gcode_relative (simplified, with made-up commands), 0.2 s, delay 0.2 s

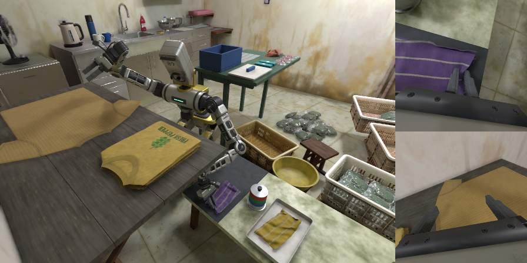R 514 -226 680, 81 -35 -46, -39 -92 1, 110. L 391 432 20, 8 47 -88, 99 -16 0, 12. Base. Camera 1018 773 1003, -68 -47 -56, -56 83 -2

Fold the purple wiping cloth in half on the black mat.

T2 G91 G1 X-2.8 Y0.1 Z0.0 A0.1 B-0.2 C0.0 S6.0
